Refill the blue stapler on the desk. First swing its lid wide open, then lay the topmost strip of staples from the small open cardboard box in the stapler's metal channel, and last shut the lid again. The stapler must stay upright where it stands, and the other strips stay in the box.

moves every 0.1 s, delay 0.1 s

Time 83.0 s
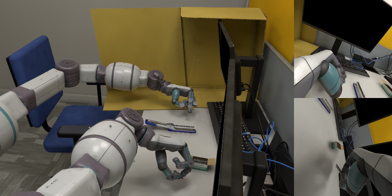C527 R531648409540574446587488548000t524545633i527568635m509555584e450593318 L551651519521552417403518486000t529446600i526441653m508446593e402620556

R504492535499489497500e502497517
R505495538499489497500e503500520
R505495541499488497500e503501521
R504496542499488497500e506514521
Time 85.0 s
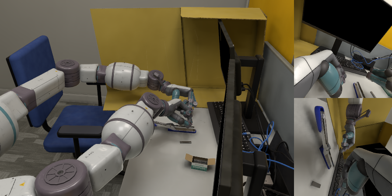C527 R551645487582556494518485597000t524548632i528566634m509556580e454613361 L551651519521552417403518486000t529446600i526441653m508446593e402620556

R507507517500496499500i500498499
R505505514500497499500t500501500i500499500m500500501
R504502510500498499500m500499502
R502502507m500499503
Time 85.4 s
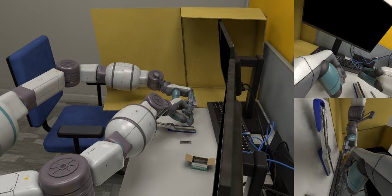C527 R554647492583555497514485598000t524548633i528566635m509555582e453615367 L551651519521552417403518486000t529446600i526441653m508446593e402620556

Rm500499503
R500501501500499500500
Rm500500502
R500500500
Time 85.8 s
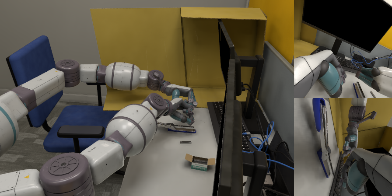C527 R554647493583555498513485598000t524548633i528566635m509554585e453616368 L551651519521552417403518486000t529446600i526441653m508446593e402620556

hold
R500500500 Lt500499501i499496501
Lt499500518i497480504
Lt496519544i496463505
Lt492553551i495440500
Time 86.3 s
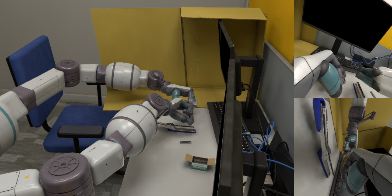C527 R554647493583555498513485598000t524548633i528566635m509555585e453616368 L551651519521552417403518486000t528447619i524427657m508446593e402620556

Lt494561534i498451498
Lt496548511i499466496
Lt499524498i500481495
Lt500510498
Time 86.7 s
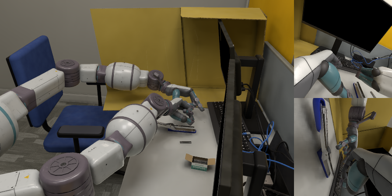C527 R554647493583555498513485598000t524548633i528566635m509555585e453616368 L551651519521552417403518486078t522510653i521377655m508446593e403620556

Lt500504499
hold
hold
R499500499 Li500503501
R491497496500500504500t500499500i500501500m500500501 L501497500503503498500t500497501i500511502
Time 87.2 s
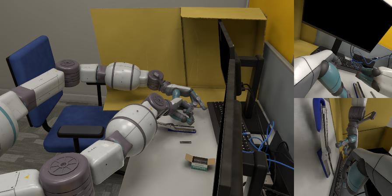C527 R554647493583555498513485598000t524548633i528566635m509555585e453616368 L551651519521552417403518486085t522514652i521371653m508446593e403620556

R481494492500500507500t500499500m500500504 L502495501506507496500t500493501i500514502
R470492488499500509500t500496500i499506500m500500507 L503491500509511494500t500490501i500514501
R462493486499500509500t500492500i498510500m500500507e504487474 L503490500511513492500t500489500i500511500
R456496488499500507500t500490501i498513501e503488472 L503489501513514491500t500490500i500511500
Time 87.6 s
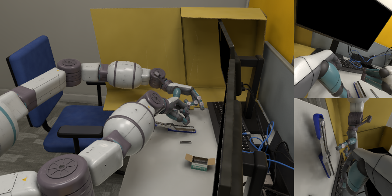C527 R545645489578562497514486598000t524546633i528569635m509554590e455612360 L552649519516558420403524498068t522505653i521386655m508446593e408617554

R453499490t500488501i498512501e503492475 L503491501513514492500t500490500i500511495
R451503492t500489501i498511500e502494477 L504489501513514492500t500489500i501511490
R451504491499501500500t500490499i499510499e502496487 L504490500512514492500t500490499i502510485e522495489
R450505492499501499500t500493500i499507500e501499483 L503490498512514492500t500489493i503509485e521498490
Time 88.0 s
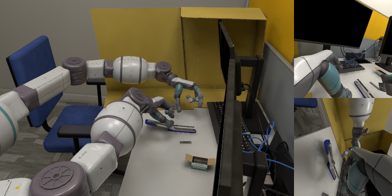C527 R526645486576565497515487598017t524532634i525584635m509554593e455609350 L553645520509570429409534522048t522492653i522402647m508446593e416614550

R451505493499501498500t500496500e501500486 L501493496512514492500t502488485i503509490
R458506494 L501493491513514492500t503489482i502509496
R466503495499501499500 L500493487513514491500t501492486i501510499
R476502497 L499494482513514492500t500492493i500505500
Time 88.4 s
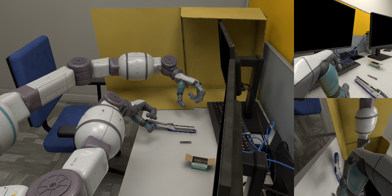C527 R508647483577563496515487598025t524527634i525589635m509554593e456610345 L553643518505580441419538545027t524477637i525414635m508446593e423612546

R484501498500501500500 L497495481512514492500t500491498i501505500
R492501499500501500500 L498496479512515492500t500492500i500503500
R497501500 L498496479513514492500t500494500
L497497478513514492500t500498500
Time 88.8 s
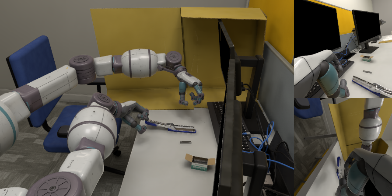C527 R502647482578563495516488598025t524527634i525589635m509554593e456610345 L552641511505589454435538566015t524468634i526420635m508446593e426609543

L496497478513514492500t500498500i500501500
L496499476512515492500t500498500
L497502471512515492500t500500499i500502499
L496506468512514492500t501496498i501505498m500500497
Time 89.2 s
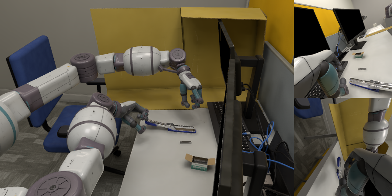C527 R502647482578563495516488598025t524527634i525589635m509554593e456610345 L551641502508595469454531583011t524465634i526421635m508446593e429606541

L495508466512514492500t500498500i500500501m500499500
L494509464512514492500t500498500i500502500m500500499
L495510462513514492500t500500501i500497501m500500502
L495512463512513492500i500498500m500500501
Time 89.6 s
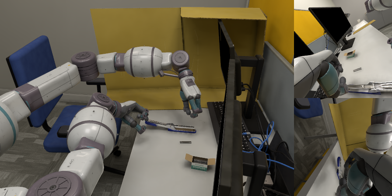C527 R502647482578563495516488598025t524527634i525589635m509554593e456610345 L549644489515598484475520595008t524463633i526423635m508446592e430604539

L495512465511513492500
L495515472509511494500
L496516478507509495500
L498516487504505497500
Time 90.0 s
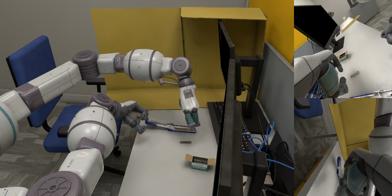C527 R502647482578563495516488598025t524527634i525589635m509554593e456610345 L548650476523597496494506600009t524463633i526420635m508446593e432602538

L499514494
L500511498
L500508500500500500500
L500504500
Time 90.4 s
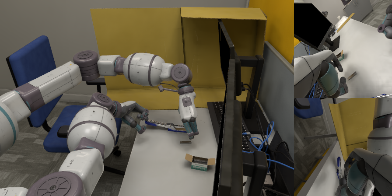C527 R502647482578563495516488598025t524527634i525589635m509554593e456610345 L548655474525597497495504600009t524463633i526420635m508446593e433603538

hold
hold
Lt500499500i500501500
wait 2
Rt501499501i500502502
Rt501493509i498510511
Rt501480518i497524518
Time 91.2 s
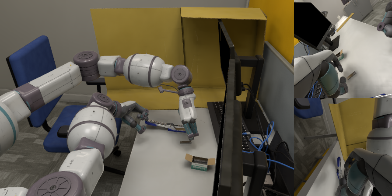C527 R502647482578563495516488598026t524526634i525591637m509554593e456610345 L548655474525597497495504600008t524462633i526421635m508446593e433603538

Rt500470518i497531515
Rt498470509i499525506
Rt498479501
Rt497490499i500507499
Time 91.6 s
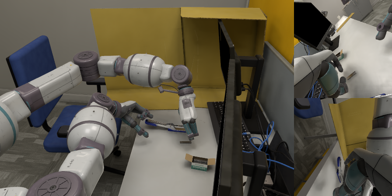C527 R502647482578563495516488598075t524494653i521625654m509554593e456610345 L548655474525597497495504600008t524462633i526421635m508446593e433603538

Rt498495499i500504499
hold
Rt500499500
L500503500
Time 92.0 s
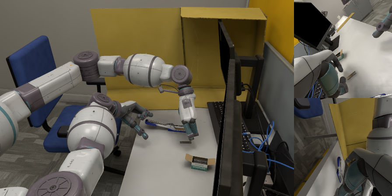C527 R502647482578563495516488598084t522487652i521629653m509554593e456610345 L548655474525597497495504600008t524462633i526421635m508446593e433603538

L501508500
L501513500
L501516500
L500515500
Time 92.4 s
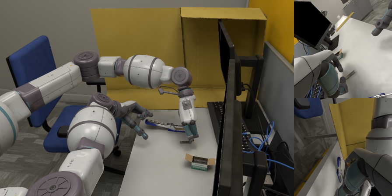C527 R502647482578563495516488598085t522486652i521629653m509554593e456610345 L548660474524597497495504600008t524462633i526421635m508446593e433604538

L500513500
L500510500
L500507500
hold
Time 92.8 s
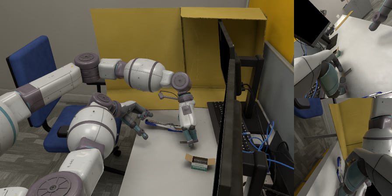C527 R502647482578563495516488598085t522486652i521629653m509554593e456610345 L548664474524597497496504600008t524462633i526421635m508446593e433606538

hold
hold
L500501500
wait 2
L500502500
Lt500497500i500504500
Lt500496500
Li500504500
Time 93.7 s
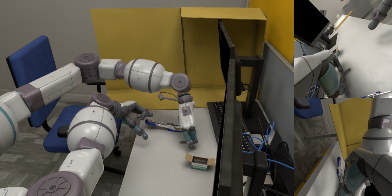C527 R502647482578563495516488598085t522486652i521629653m509554593e456610345 L548664474525597497495504600005t524460633i526424635m508446593e433606538

Lt500497500i501504500
Lt500497500i501504501
Li501504501
Lt500497500i500504501
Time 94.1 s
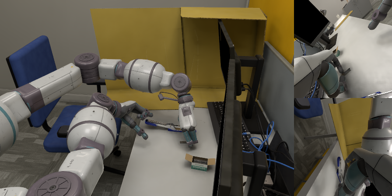C527 R502647482578563495516488598085t522486652i521629653m509554593e456610345 L548664474525597497495504600000t524456633i528428635m508446593e433606538

Lt500496500i500504500
Lt500496500i500504500
Lt500500499i500501500
Lt500498498i500502499m500500498
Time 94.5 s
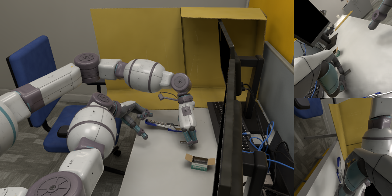C527 R502647482578563495516488598085t522486652i521629653m509554593e456610345 L548664474525597497495504600000t524455634i527430636m508446593e433606538

Li501503498m500501496
Lt501496499
Lm500500496
Li500503499m500500496
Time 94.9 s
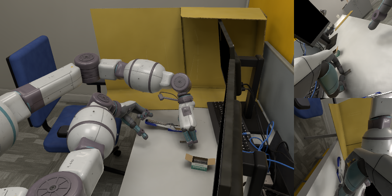C527 R502647482578563495516488598085t522486652i521629653m509554593e456610345 L548664474525597497495504600000t524455633i528431635m508446589e433606538

Lm500500496
Lm500500496
hold
Lt501497498m500500497
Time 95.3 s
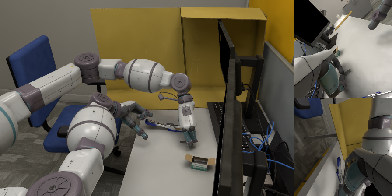C527 R502647482578563495516488598085t522486652i521629653m509554593e456610345 L548664474525597497496504600000t524455633i527431635m508446584e433606538

Lm500499497
hold
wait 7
L500499501
L500495501
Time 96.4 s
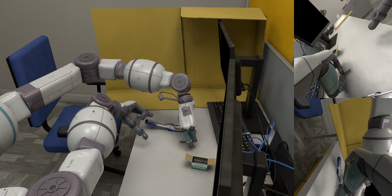C527 R502647482578563495516488598085t522486652i521629653m509554593e456610345 L548664474525597497495504600000t524455633i527431635m508445581e433606538

L501492500
L500489499
L500489499t500498499i500502499m500500501
L500491500m500500502
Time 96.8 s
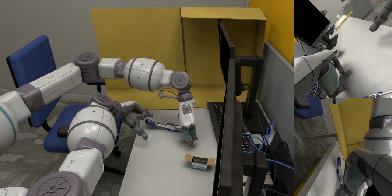C527 R502647482578563495516488598085t522486652i521629653m509554593e456610345 L548661474525597497495504600000t524455633i527431635m508445581e433605538

L500495500m500500503
L500498500
hold
hold
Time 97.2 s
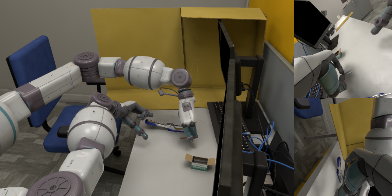C527 R502647482578563495516488598085t522486652i521629653m509554593e456610345 L548659474525597497495504600000t524455633i527431635m508445584e433604538

hold
hold
Lt501498499m500501501
hold
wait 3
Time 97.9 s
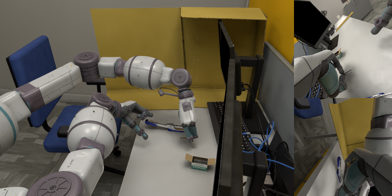C527 R502647482578563495516488598085t522486652i521629653m509554593e456610345 L548659474525597497495504600000t524455633i527431635m508446585e433604538

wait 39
Rt500507501i500497501 L500496502
Rt500511501i500493501 L500492504500500498500
Rt499513501i500490501 L501488507499500496500
Rt499512500i500490500 L501486510499501495500
